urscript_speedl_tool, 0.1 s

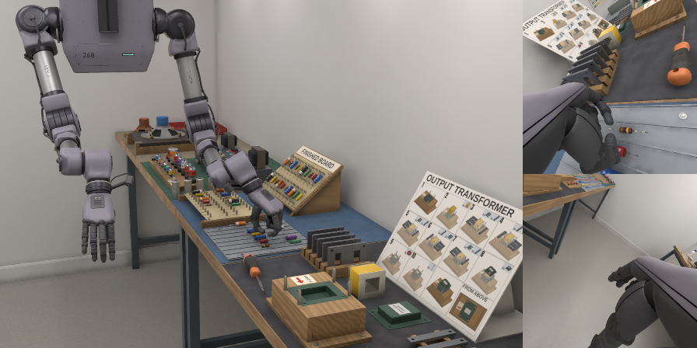R -386 615 1507, -1 100 0, 24 0 -97, 96, tips 15 -12 123, 26 105 124, 5 106 125, -16 106 122, -40 102 103. L 22 677 1761, 0 100 0, -86 0 51, 4, tips 15 -33 108, 22 -60 109, 5 -43 74, -11 -40 66, -27 -38 59. Base. Camera 1516, 0 27 96, 100 -1 0

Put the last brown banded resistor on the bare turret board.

speedl(in_tool([0.000, 0.000, 0.000, 0.00, 0.00, 0.00]), a=5) # right
rq_move(0) # right
set_thumb([0.000, 0.000, 0.000]) # right
set_index([0.000, 0.000, 0.000]) # right
set_middle([0.000, 0.000, 0.000]) # right
set_ring([0.000, 0.000, 0.000]) # right
set_little([0.000, 0.000, 0.000]) # right
speedl(in_tool([0.031, -0.012, 0.054, -0.02, 0.01, 0.02]), a=5) # left
rq_move(244) # left
set_thumb([0.000, 0.000, 0.000]) # left
set_index([0.000, 0.000, 0.000]) # left
set_middle([0.000, 0.000, 0.000]) # left
set_ring([0.000, 0.000, 0.000]) # left
set_little([0.000, 0.000, 0.000]) # left
set_base([0.000, 0.000, 0.00])
